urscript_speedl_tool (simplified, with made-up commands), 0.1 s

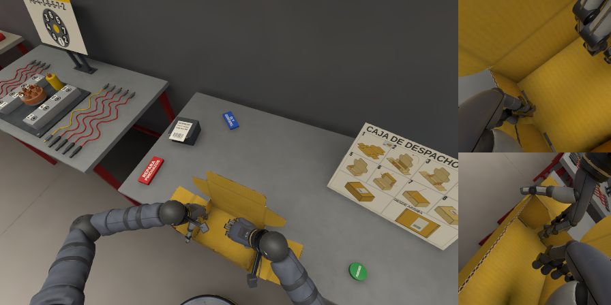R -23 822 186, 7 99 15, -89 -1 45, 81, tips 15 -1 125, 21 94 125, 4 95 125, -13 96 122, -28 94 107. L -193 855 237, -15 93 -33, -43 -36 -83, 96, tips 16 14 122, 22 -102 126, 4 -104 125, -13 -100 122, -28 -100 105. Base. Camera 1702, -7 83 55, 100 8 0

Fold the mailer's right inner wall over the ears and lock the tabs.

right: speedl(in_tool([0.012, -0.182, -0.133, -0.23, 0.20, 0.05]), a=5)
right: rq_move(98)
right: set_thumb([0.000, 0.000, 0.000])
right: set_index([0.000, -0.012, 0.001])
right: set_middle([0.000, -0.013, 0.000])
right: set_ring([0.000, -0.018, 0.000])
right: set_little([0.001, -0.041, -0.001])
left: speedl(in_tool([0.000, 0.000, 0.000, 0.00, 0.00, 0.00]), a=5)
left: rq_move(0)
left: set_thumb([0.000, 0.000, 0.000])
left: set_index([0.000, 0.000, 0.000])
left: set_middle([0.000, 0.000, 0.000])
left: set_ring([0.000, 0.000, 0.000])
left: set_little([0.000, 0.000, 0.000])
set_base([0.000, 0.000, 0.00])
